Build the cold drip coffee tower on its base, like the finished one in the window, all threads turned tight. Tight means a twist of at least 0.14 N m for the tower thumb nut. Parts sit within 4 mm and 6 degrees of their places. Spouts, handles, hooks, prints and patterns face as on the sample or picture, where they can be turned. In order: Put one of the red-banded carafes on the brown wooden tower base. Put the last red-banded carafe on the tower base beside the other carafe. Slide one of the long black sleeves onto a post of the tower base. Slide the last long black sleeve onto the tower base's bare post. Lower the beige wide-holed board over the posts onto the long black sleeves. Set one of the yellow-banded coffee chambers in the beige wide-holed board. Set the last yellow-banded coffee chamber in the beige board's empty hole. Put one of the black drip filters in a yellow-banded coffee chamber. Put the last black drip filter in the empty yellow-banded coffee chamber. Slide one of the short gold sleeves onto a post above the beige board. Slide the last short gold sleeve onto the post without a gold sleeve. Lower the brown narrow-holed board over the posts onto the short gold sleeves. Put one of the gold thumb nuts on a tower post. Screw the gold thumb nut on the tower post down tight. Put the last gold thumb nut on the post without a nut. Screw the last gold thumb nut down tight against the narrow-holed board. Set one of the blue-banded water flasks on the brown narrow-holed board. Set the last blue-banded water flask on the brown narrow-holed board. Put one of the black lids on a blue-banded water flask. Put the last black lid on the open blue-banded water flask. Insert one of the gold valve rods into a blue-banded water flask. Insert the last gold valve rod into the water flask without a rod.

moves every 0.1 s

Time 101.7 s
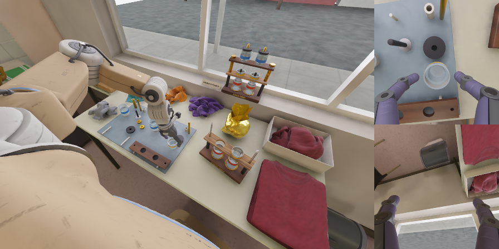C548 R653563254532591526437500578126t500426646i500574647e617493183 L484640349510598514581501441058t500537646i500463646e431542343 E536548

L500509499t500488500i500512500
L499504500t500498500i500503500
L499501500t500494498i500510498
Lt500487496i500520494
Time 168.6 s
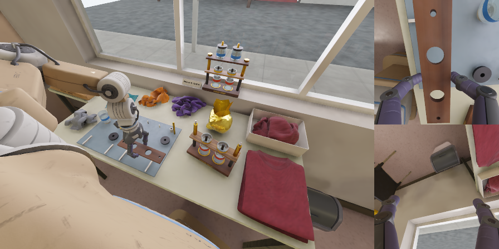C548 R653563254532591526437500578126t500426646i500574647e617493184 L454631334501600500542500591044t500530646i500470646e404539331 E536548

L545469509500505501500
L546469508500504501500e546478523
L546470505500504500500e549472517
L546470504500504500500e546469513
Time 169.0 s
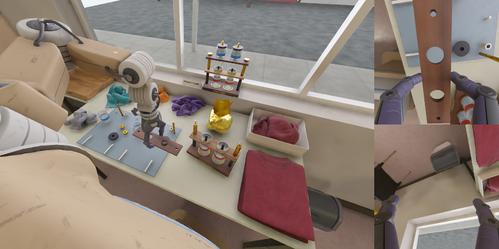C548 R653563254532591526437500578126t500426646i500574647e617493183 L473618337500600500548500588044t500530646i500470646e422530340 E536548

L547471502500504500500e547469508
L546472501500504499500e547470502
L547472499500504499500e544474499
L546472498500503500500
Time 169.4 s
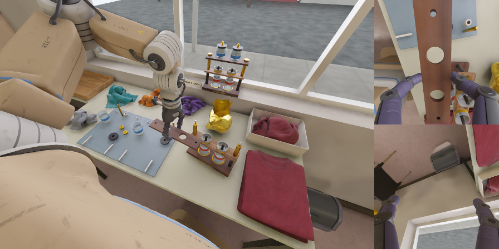C548 R653563254532591526437500578126t500426646i500574647e617493183 L492607337500600500552500585044t500530646i500470646e441517342 E536548

L545474496499503500500e543480493
L542477495500503499500e539479490
L535482495500503499500e533484490
L528486495500503499500
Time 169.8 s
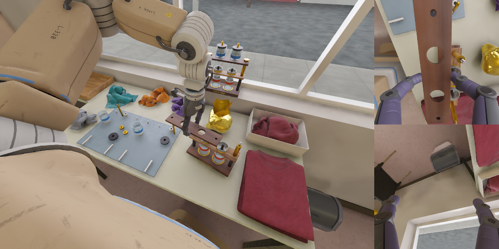C548 R653563254532591526437500578126t500426646i500574647e616493183 L509599336500600500556500583044t500530646i500470646e457509338 E536548

L519491496
L512494497
L505496498
hold
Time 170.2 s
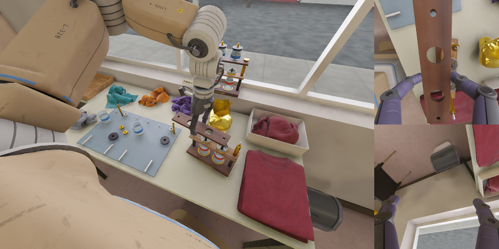C548 R653563254532591526437500578126t500426646i500574647e616493183 L514597335500600500557500582044t500530646i500470646e462508336 E536548

hold
hold
L499499500
L500499500
L504500500
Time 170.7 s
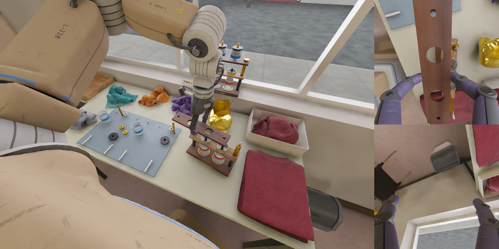C548 R653563254532591526437500578126t500426646i500574647e616493183 L514597335501600500557500582044t500530646i500470646e462508336 E536548

L509500500
L515501500
L519503501
L521504501
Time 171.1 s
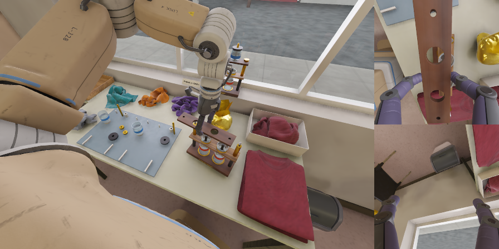C548 R653563254532591526437500578126t500426646i500574647e616493183 L520598335500600500557500582044t500530646i500470646e468509335 E536548

L521504501501501500500
L519504501
L516503501
L511503500
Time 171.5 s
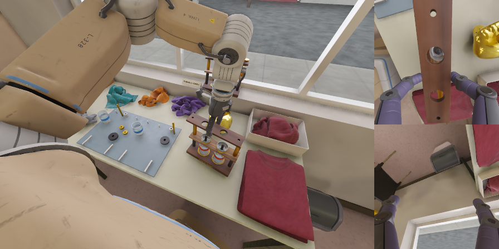C548 R653563254532591526437500578126t500426646i500574647e616493183 L528600336500600500558500582044t500530646i500470646e477511332 E536548

L506503500
L502503500
L500502500
L499502499
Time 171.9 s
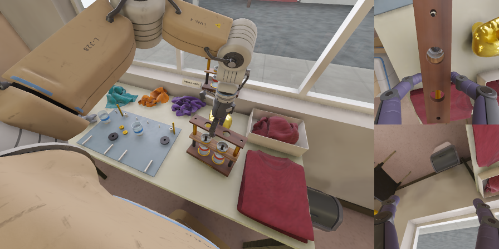C548 R653563254532591526437500578126t500426646i500574647e616493183 L531602336500600500557500582044t500530646i500470646e479513331 E536548

L498502499
L498502500
L498502500
hold
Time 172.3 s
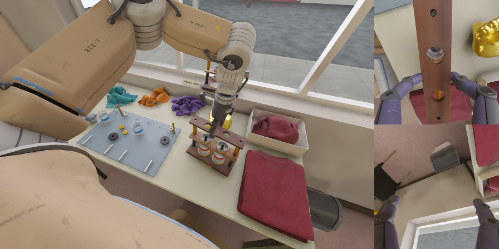C548 R653563254532591526437500578126t500426646i500574647e616493183 L531603336500600500557500582044t500530646i500470646e479514332 E536548

L499500499
hold
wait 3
L497498500
hold
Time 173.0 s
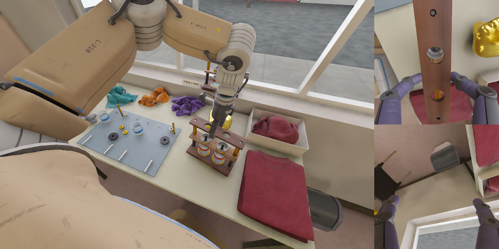C548 R653563254532591526437500578126t500426646i500574647e616493183 L531604336500600500558500582044t500530646i500470646e479514332 E536548

L497499500
hold
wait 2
L499500499
L499501499
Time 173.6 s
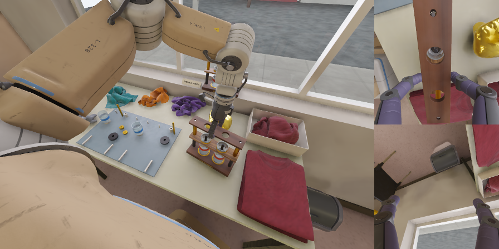C548 R653563254532591526437500578126t500426646i500574647e616493183 L530604336500600500558500582044t500530646i500470646e479514332 E536548

L499504499
L499506499
L499506499
L499505500
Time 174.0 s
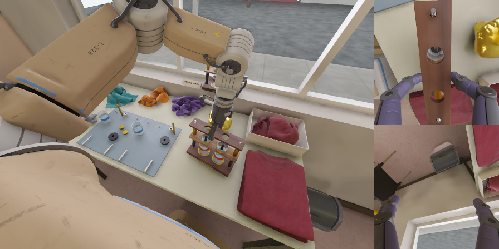C548 R653563254532591526437500578126t500426646i500574647e616493183 L531606336500600500557500582044t500530646i500470646e480516332 E536548

hold
hold
L498499499
hold
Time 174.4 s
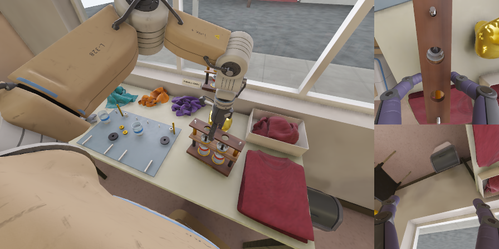C548 R653563254532591526437500578126t500426646i500574647e616493183 L531608336500600500558500582044t500530646i500470646e480516332 E536548

Lt500483495i500525493
Lt500494499i500509499
Lt500501500i500499500
Lt500503500i500497500
Lt500505500i500495500
Lt500508500i500493500
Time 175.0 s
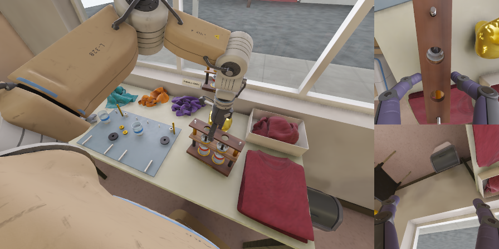C548 R653563254532591526437500578126t500426646i500574647e616493183 L530608336500600500557500582050t500533646i500466647e480516332 E536548

Lt500506500i500495500
hold
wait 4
Lt500502501i500498501
Lt500510503i500490502
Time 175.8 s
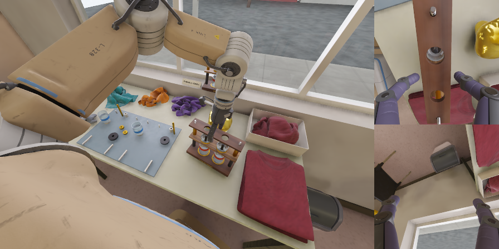C548 R653563254532591526437500578126t500426646i500574647e616493183 L530608336500600500558500582062t500539646i500461647e480516332 E536548

Lt500522503i500477502
Lt500527501i500470500
Lt500523498i500474498
Lt500515497
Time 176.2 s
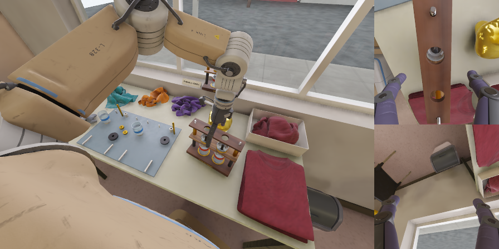C548 R653563254532591526437500578126t500426646i500574647e616493183 L530608336500600500558500582118t500567648i500432648e480516332 E536548

Lt500509497
hold
Lt500501500
L497496501500499500500t500487501i500511500
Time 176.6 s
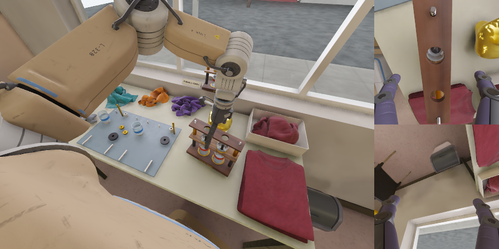C548 R653563254532591526437500578126t500426646i500574647e616493183 L530608336500600500558500582126t500576646i500426647e480516332 E536548

L495491502
L488485506500499500500t500489499i500510499
L479481512500498500500t500493499i500509499
L468483519500496500500t500494499i500510499
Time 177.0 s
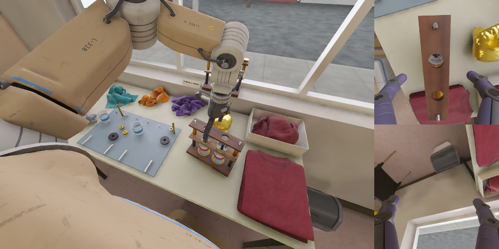C548 R653563254532591526437500578126t500426646i500574647e616493183 L526603339500600501556499583105t500561646i500440647e475513334 E536548

L458491525500495500500t500495500i500512500e464492511
L452500527500494500500t500494500i500512500
L450506526500494500500t500493500i500513496
L449510525500494500500t500492500i500512492
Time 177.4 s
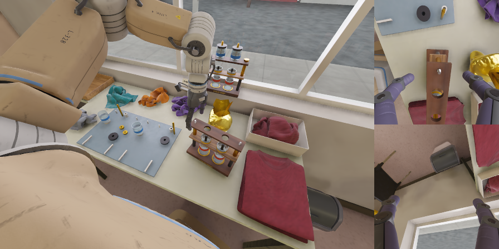C548 R653563254532591526437500578126t500426646i500574647e616493183 L508602350500600501549499587083t500553646i500454646e458512339 E536548

L450513522500495500500t500492500i500514485
L450516521500495501500t500492498i500512488
L449518519500495501500t500492495i500511492
L449519518500494500500t500492491i500503497
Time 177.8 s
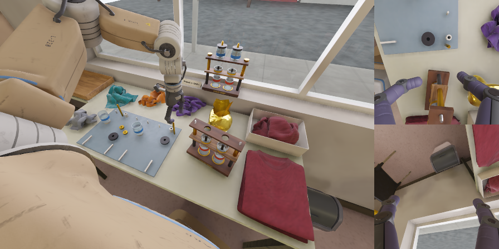C548 R653563254532591526437500578126t500426646i500574647e617493183 L488608359500600500542500591056t500543644i500470632e441517341 E536548

L449519516500494500500t500490488i500504499
L449518515500495500500t500489489
L449517513501495501500t500491493
L449517512501495501500t500493497e466518493
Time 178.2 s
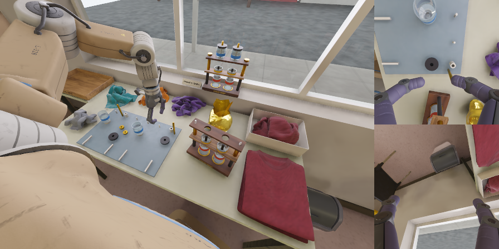C548 R653563254532591526437500578126t500426646i500574647e617493183 L466617366500600500535500594040t500530631i500474631e425523340 E536548

L449518510500494500500t500503504i500506498e466520491
L447519509500494500500t500506503i500501500e468519489
L447518508501495501500t500496498i500502499e473519489
L449519506501495501500t500495496i500498501e477518488
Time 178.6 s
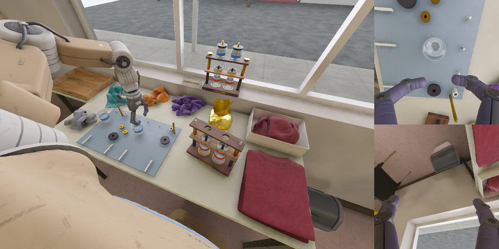C548 R653562254532591526437500578126t500426646i500574647e617493183 L445625370500600500527500596039t500531633i500477630e411531335 E536548

L450522504500495500500e480517489
L453527502500495500500e484517490
L460528502501495500500i500499500e490516493
L468529501501496501500i500499500
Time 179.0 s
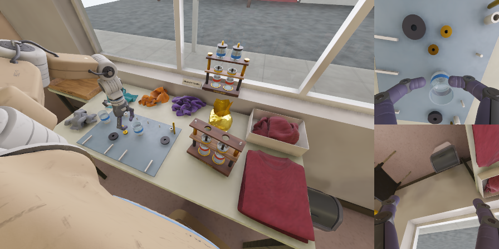C548 R653563254532591526437500578126t500426646i500574647e617493183 L426636372501600499520500598035t500526630i500475631e403538331 E536548

L476527500
L484522499501499500500t500502500i500497500
L490515499501499500500i500498500
L495508499
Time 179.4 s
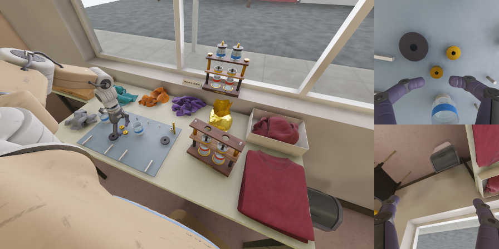C548 R653563254532591526437500578126t500426646i500574647e617493183 L417647372500600500518500598038t500528630i500473631e404543331 E536548

hold
hold
L500498499
Lt500497500i500502499
Lt500495499i500506498
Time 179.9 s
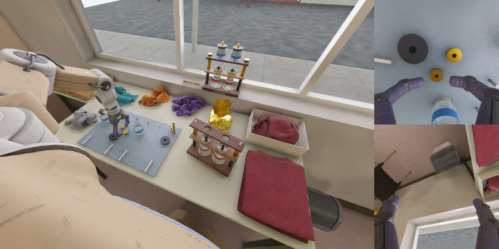C548 R653563254532591526437500578126t500426646i500574647e617493183 L417648372500600500518500598038t500528630i500473631e404543331 E536548

Lt500498500i500502500
Li500500501
Li500498501
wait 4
L502498498
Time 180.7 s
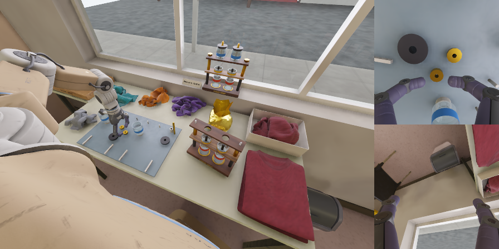C548 R653563254532591526437500578126t500426646i500574647e617493183 L417648372500600500518500598035t500526630i500475631e404543331 E536548

hold
hold
hold
L500502499
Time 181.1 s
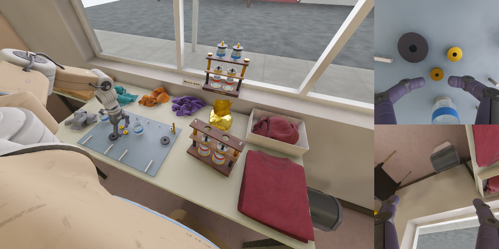C548 R653563254532591526437500578126t500426646i500574647e617493183 L418648372500600500518500598035t500526630i500475631e404543331 E536548

L500506499
L500509499
L500511499t500493500i500506500
L500510499t500499500i500501500
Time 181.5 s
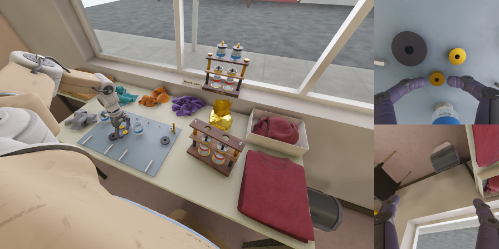C548 R653563254532591526437500578126t500426646i500574647e617493183 L418653372500600500518500598030t500523630i500477631e406545332 E536548

L500506499t500496499i500505498
L500502499t500498500i500505500
L500500499t500492500
Lt500498501i500504501
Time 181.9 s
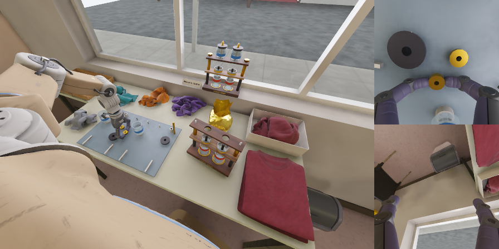C548 R653563254532591526437500578126t500426646i500574647e617493183 L418654372500600500518500598021t500519630i500481631e407546333 E536548

Lt500502500i500501500
Lt500500498i500506497
Lt500496497i500510495
L500498499t500493496i500512493
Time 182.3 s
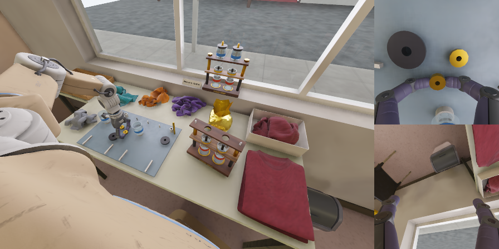C548 R653563254532591526437500578126t500426646i500574647e617493183 L418654372500600500518500598020t500520629i500484629e407546333 E536548

L501493499i500510495
L502487499t500491497i500511496
L503478500
L504470501500501500500
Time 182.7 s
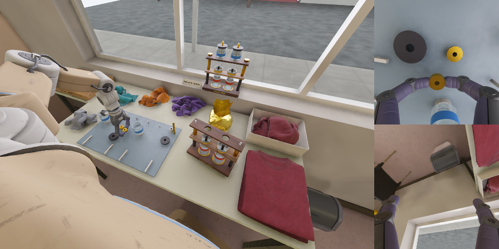C548 R653563254532591526437500578126t500426646i500574647e617493183 L418648372500600500518500598019t500518629i500483630e405544332 E536548

L510461502500503500500i500513494
L515456503500504500500
L526455506499506500500
L536459507499509500500
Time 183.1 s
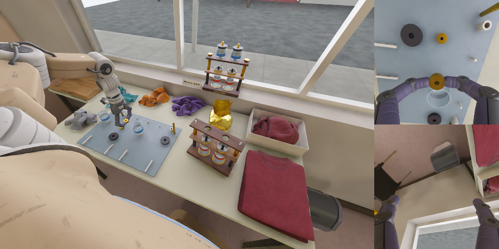C548 R653563254532591526437500578126t500426646i500574647e617493183 L426631375500600500525500597019t500518629i500483630e403538331 E536548

L547466508500512500500
L552473507500513500500
L555478504499513500500e538486519
L556480502499513500500
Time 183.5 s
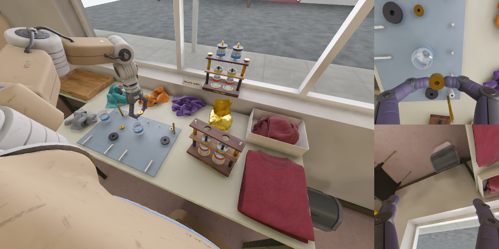C548 R653563254532591526437500578126t500426646i500574647e617493183 L448621377500600500542500591019t500518630i500483630e415533337 E536548

R500499498 L555481498500514500500
L555481495500514500500e539483511
L554481492500513500500
L554480490500513500500
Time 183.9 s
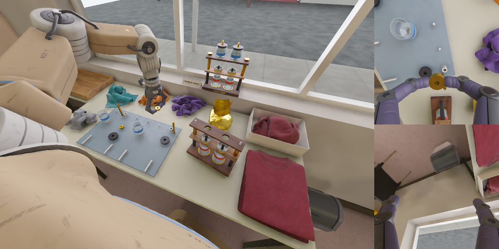C548 R653562254532591526437500578126t500426646i500574647e617493183 L470613375500600500559500581019t500518630i500483630e430526342 E536548

L554480487500514500500e541483503
L553481484500514499500e543484501
L551482481500513499500e541485498
L552482478500513499500
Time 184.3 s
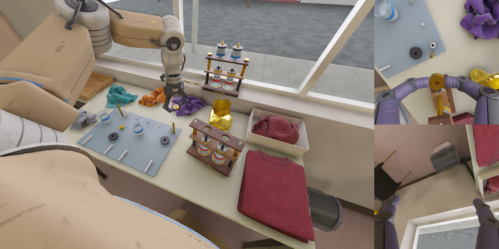C548 R653563254532591526437500578126t500426646i500574647e617493183 L492606369500600500574500568019t500518630i500483630e446520342 E536548

L550482476500513500500e542485492
L548482473500513500500e542486490
L547485470500513500500e541488488
L546488468500513499500
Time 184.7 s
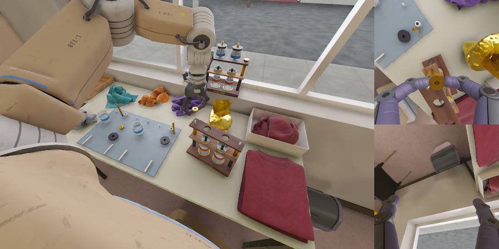C548 R653563254532591526437500578126t500426646i500574647e616493183 L513600358499600501585500552019t500518630i500483630e463514338 E536548

L544493465499514499500
L542496462499514500500
L540498460500513500500
L538499458500513499500
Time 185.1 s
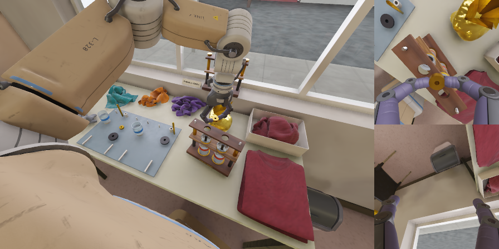C548 R653563254532591526437500578126t500426646i500574647e616493183 L531599341499600500594500535019t500518630i500483630e478513332 E536548

L534500458500513499500
L529500460500512499500
L523500464500510500500
L517499471499508500500
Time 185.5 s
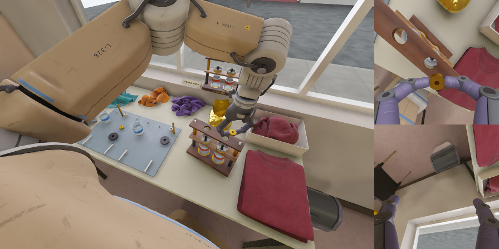C548 R653563254532591526437500578126t500426646i500574647e616493183 L543599326499600501598501519019t500518630i500483630e490513324 E536548

L511499479499506499500
L507499486500504499500
L502499492
hold
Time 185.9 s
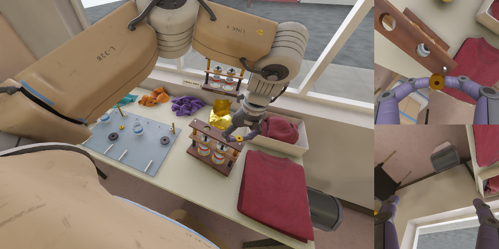C548 R653563254532591526437500578126t500426646i500574647e616493183 L546599320500600500599500514019t500518630i500483630e493513321 E536548

hold
hold
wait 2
L497499501
hold
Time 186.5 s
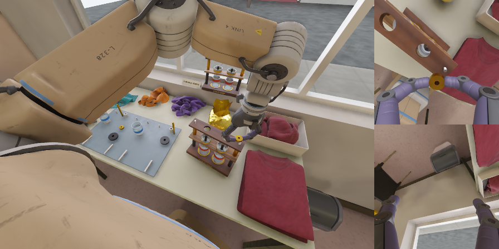C548 R653563254532591526437500578126t500426646i500574647e616493183 L546599321500600500599500514019t500518630i500483630e493513321 E536548

L497499500
hold
hold
L501500500
L504502501
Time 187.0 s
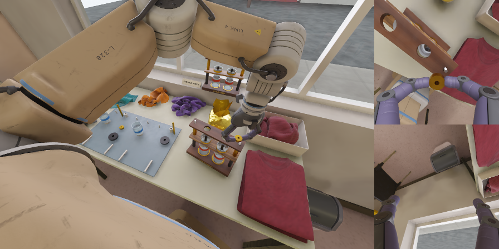C548 R653563254532591526437500578126t500426646i500574647e616493183 L546600321500600500599500514019t500518630i500483630e493514321 E536548

L507505502
L507506502
L505506502
L503506501
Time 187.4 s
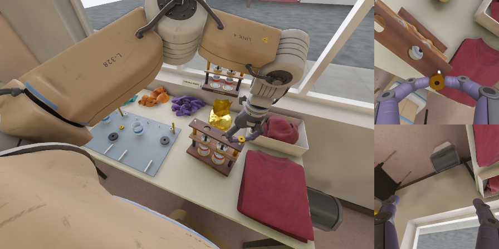C548 R653563254532591526437500578126t500426646i500574647e616493183 L549602322500600500599500514019t500518630i500483630e496516319 E536548

L501505500
L500503500
L498502500
L498502499
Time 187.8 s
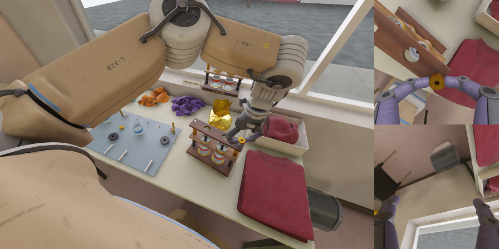C548 R653563254532591526437500578126t500426646i500574647e616493183 L550605322500600500599500514019t500518630i500483630e497518319 E536548

L498502499
L498502500
L498501500
hold
